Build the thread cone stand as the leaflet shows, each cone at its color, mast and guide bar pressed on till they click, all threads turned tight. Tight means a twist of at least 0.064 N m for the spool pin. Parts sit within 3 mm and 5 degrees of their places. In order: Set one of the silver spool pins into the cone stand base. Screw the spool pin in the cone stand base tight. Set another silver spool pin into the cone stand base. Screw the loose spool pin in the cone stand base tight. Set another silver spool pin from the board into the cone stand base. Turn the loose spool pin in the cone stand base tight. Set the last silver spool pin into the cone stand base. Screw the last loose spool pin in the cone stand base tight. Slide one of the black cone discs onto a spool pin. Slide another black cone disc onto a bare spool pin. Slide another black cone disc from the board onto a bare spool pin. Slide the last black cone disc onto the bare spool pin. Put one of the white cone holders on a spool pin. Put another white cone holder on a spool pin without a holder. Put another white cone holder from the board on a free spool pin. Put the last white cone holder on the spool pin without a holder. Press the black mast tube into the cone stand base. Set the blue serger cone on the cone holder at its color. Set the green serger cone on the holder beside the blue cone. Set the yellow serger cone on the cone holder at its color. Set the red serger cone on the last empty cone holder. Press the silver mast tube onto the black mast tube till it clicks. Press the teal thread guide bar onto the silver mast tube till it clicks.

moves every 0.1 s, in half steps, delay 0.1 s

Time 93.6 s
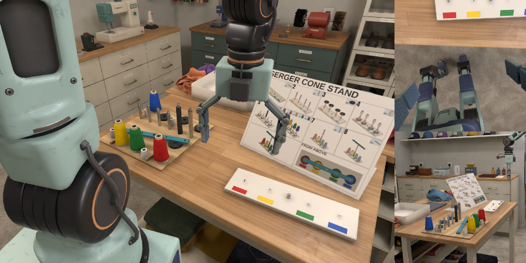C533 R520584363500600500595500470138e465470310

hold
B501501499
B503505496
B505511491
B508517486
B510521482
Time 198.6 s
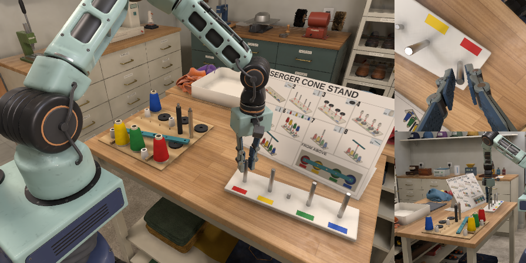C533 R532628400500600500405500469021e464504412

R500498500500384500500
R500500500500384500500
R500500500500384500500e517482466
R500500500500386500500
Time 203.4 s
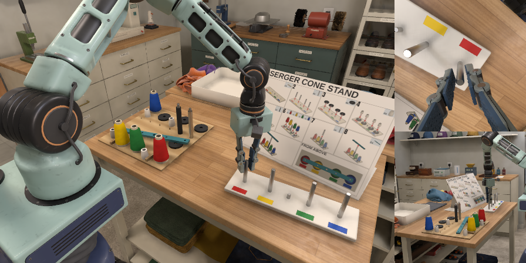C533 R532629400500600499407500462021e464505413

R502500499500386500500
R500500500500384500500e516478465
R500500500500386500500
R499500498500386500500
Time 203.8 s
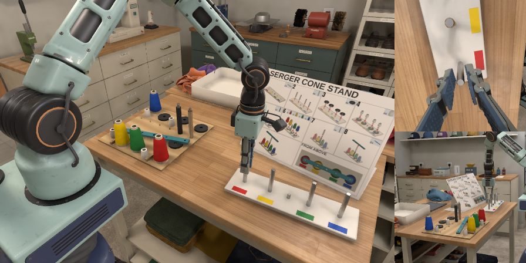C533 R533629400501600500468500405021e467499404

R500498500500386500500
R500498500500386500500
R500500500500386500500e517488466
R500500500500384500500
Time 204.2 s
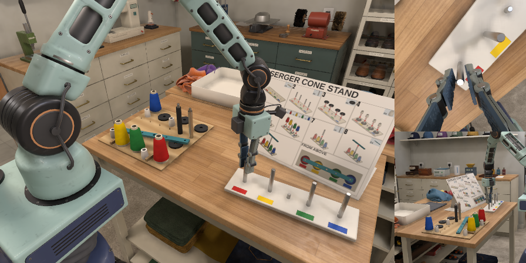C533 R532629400501600500551499414021e471495396

R500500500498384501500
R500500500498384501500
R500500500500386500500
R500500500500386500500
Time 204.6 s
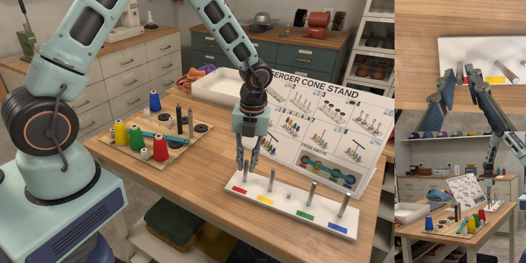C533 R532629400500600499599500483021e475493388

R500500500500386500500e515496468
R500500500501386502500
R500500500501394502500
R502500499500432500500
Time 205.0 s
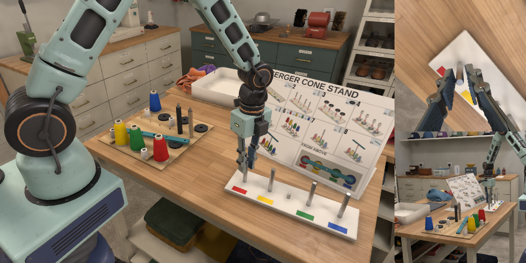C533 R532629400500600500578500563021e478492380

hold
hold
hold
R500500500500498500486
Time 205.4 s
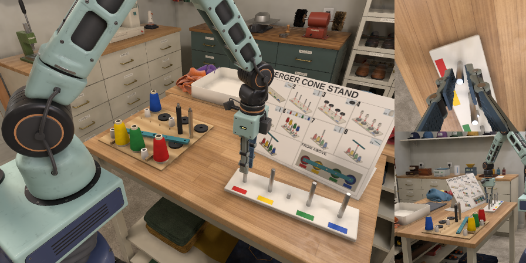C533 R533629400500600500555500583021e480492378

R500500500500504500500
R500500500500546500500
R500500500500592500500
R500500500500612500500e481502538
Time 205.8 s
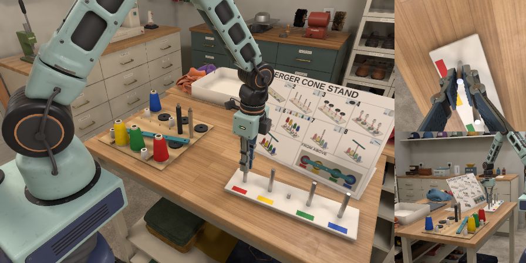C533 R533629400500600500559500581012e479492379

R501500502500614500500
R501500502500612500500
R501500502500612500500
R501500502499612498500
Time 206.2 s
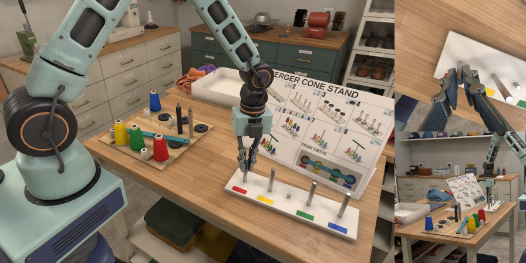C533 R532629400500600500599500511011e476493386

R501500502499612498500e479510542
R501500502500612500500
R501500502500612500500
R503500500500612500500
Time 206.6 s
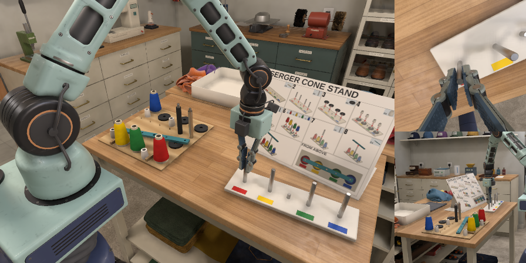C533 R532629400500600500567500426011e472495394

R503500500499612498500e479518542
R503500500499612498500
R503500500499614498500
R503500500500614500500
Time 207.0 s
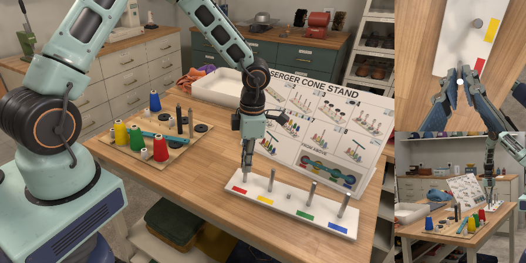C533 R532629400500600500490500400011e468498402

R502500499500612500500e481526540
R502500499499612498500
R502500499497612500500
R502500499500612500500
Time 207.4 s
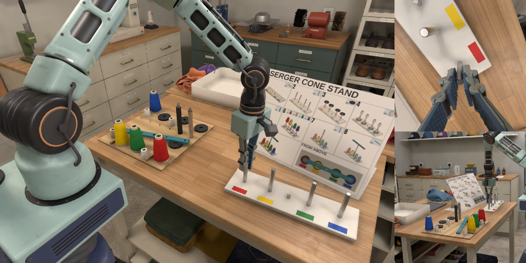C533 R532629400500600500419500441011e465503410

R502500499500612500500
R502500499499614498500e483534536
R502500499497612500500
R500500497498612501500
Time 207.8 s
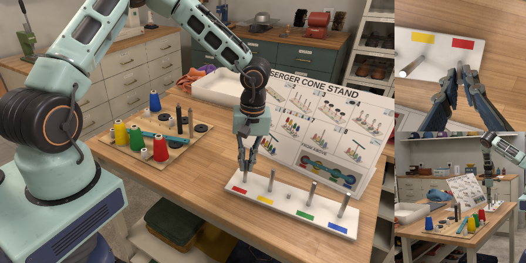C533 R532629400500600500401500511011e462509417

R499500498500610500500
R499500498499586498500e489528524
R500500500499558498500
R500500500500530500500
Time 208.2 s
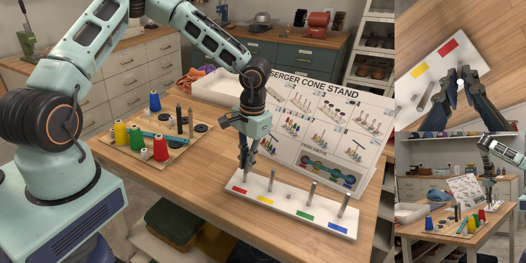C533 R532629400500600500444500583011e459515423

hold
hold
R500500500498500501511
hold
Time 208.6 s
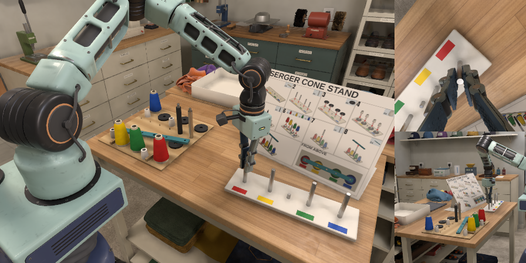C533 R532629400500600500455500590011e459517424

R500500500500500500500
hold
hold
hold
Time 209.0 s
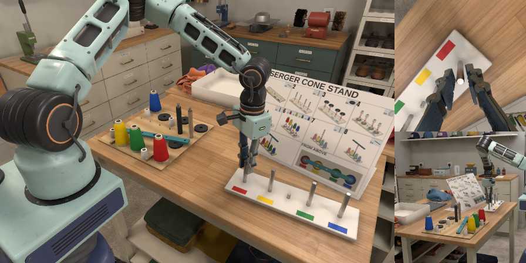C533 R532629400500600499456501590022e459517424

R500478500500476500500
R500452500500450500500
R498430501500426500500
R501422507500408500540
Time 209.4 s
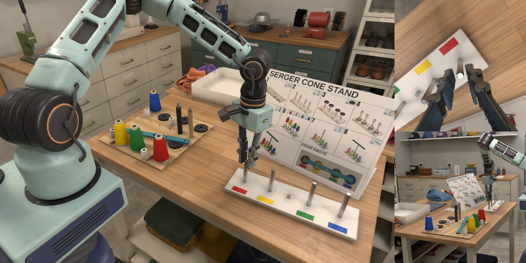C533 R532622400500600500435501576022e458513422

R503432533500400500540e481452469
R506448559498396501540e484470480
R505474577498398501540e494484489
R503492584500400500500e501494494
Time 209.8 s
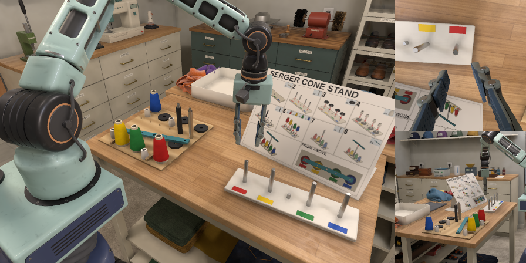C533 R533609409501600499401501511049e454502415

R497506587500400500500e503500498
R491512589500396500500e506504501
R489516586500398500500e505506503
R484522584503400500500e507508505
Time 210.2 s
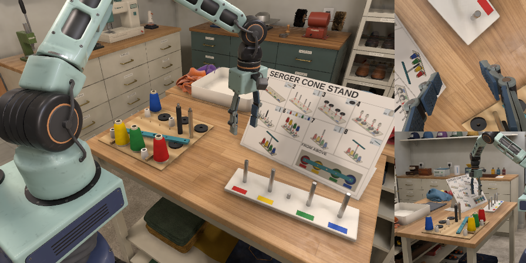C533 R533610427500600499421500439070e454502415

R480524582503400500500
R475526581500402500500
R468526579500416500500
R464526577502438499500
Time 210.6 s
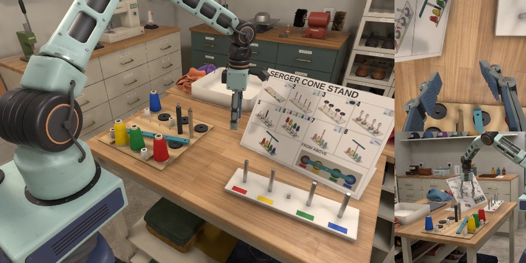C533 R528615445500600499482499402070e455504417

R459526573503466500500
R453526570
R451526567
R448524567
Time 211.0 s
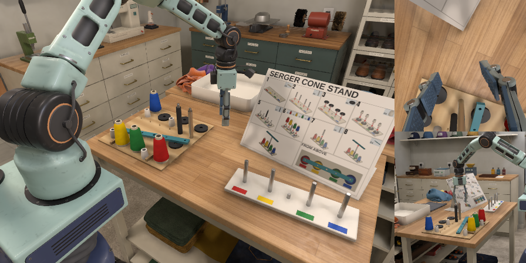C533 R519621461500600500504500400070e453508421

R444524562
R440528560e463526527
R439534556
R444538549
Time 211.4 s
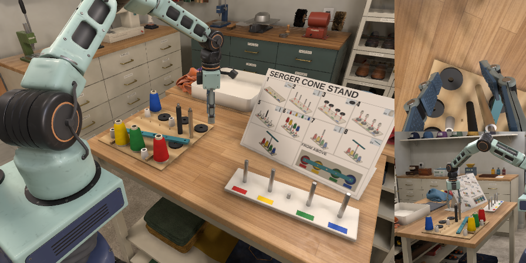C533 R507627475500600500504500400070e447514427

R460540534
R478538517
R491522507
hold
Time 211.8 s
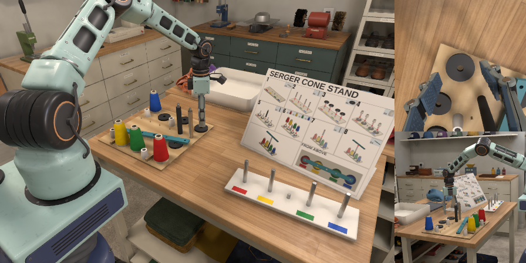C533 R500634481500600500503500400070e443519431

hold
hold
R499516498
R497532500
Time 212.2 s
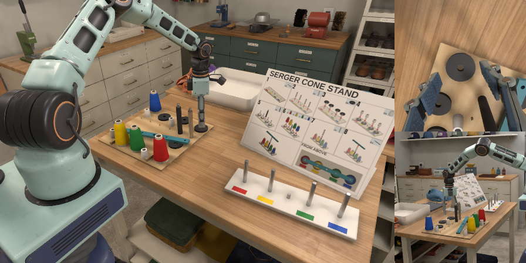C533 R499635481500600500503500400070e443520431

R499538498
R500532500500500500473
R500522500
R500510500
